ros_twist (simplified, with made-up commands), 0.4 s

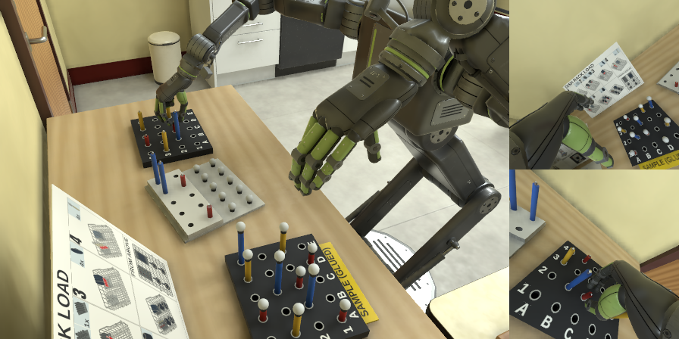R 568 -331 63, 0 0 -100, 100 1 0, 20, tips 14 29 125, 24 63 126, 6 65 126, -10 41 61, -22 40 56. L 477 369 360, 0 0 -100, -100 0 0, 96, tips 15 12 123, 21 -106 124, 4 -106 125, -13 -107 122, -28 -104 102. Base. Camera 737 717 678, -30 -73 -61, -93 38 0

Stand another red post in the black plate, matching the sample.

right_twist: {linear: {x: 0.003, y: 0.049, z: 0.182}, angular: {x: 0.00, y: 0.00, z: 0.00}}
right_gripper: {position: 0.023}
right_thumb: {thumb_x: 0.002, thumb_y: 0.000, thumb_z: 0.000}
right_index: {index_x: 0.000, index_y: 0.000, index_z: 0.000}
right_middle: {middle_x: 0.000, middle_y: 0.000, middle_z: 0.000}
right_ring: {ring_x: 0.000, ring_y: 0.000, ring_z: 0.004}
right_little: {little_x: 0.000, little_y: 0.000, little_z: 0.004}
left_twist: {linear: {x: -0.001, y: 0.000, z: 0.000}, angular: {x: 0.00, y: 0.00, z: 0.00}}
left_gripper: {position: 0.096}
left_thumb: {thumb_x: 0.000, thumb_y: 0.000, thumb_z: 0.000}
left_index: {index_x: 0.000, index_y: 0.000, index_z: 0.000}
left_middle: {middle_x: 0.000, middle_y: 0.000, middle_z: 0.000}
left_ring: {ring_x: 0.000, ring_y: 0.000, ring_z: 0.000}
left_little: {little_x: 0.000, little_y: 0.000, little_z: 0.000}
cmd_vel: {linear: {x: 0.000, y: 0.000}, angular: {z: 0.000}}
